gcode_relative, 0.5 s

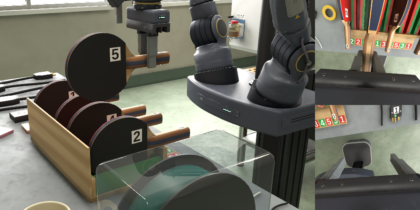R 395 -204 290, 0 0 -100, 0 -100 0, 110. L 537 175 251, 0 0 -100, 6 -100 0, 23. Camera 994 971 460, -49 -81 -33, -86 52 1

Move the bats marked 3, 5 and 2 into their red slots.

T1 G91 G1 X0.4 Y-0.5 Z-0.2
T2 G91 G1 X6.5 Y-115.8 Z-1.9 A0.2 B-0.3 C0.1 S0.0
